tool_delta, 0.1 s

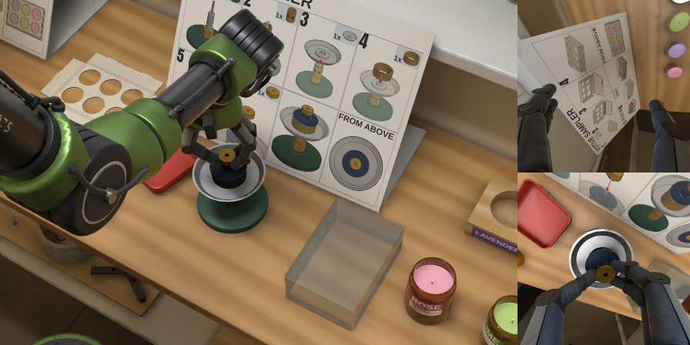R -96 1026 797, 11 99 1, 99 -11 4, 15, tips 0 -16 143, 12 18 146, -12 14 145. L -545 874 1200, 8 89 44, -79 33 -51, 126, tips 0 75 145, 12 -74 147, -12 -74 147. Base. Camera 1154, -4 80 60, 100 4 0

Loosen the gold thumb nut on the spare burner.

R500500499501508423485t500523489i500476490m500480492 L500500500500500500500m500500500 B500500500
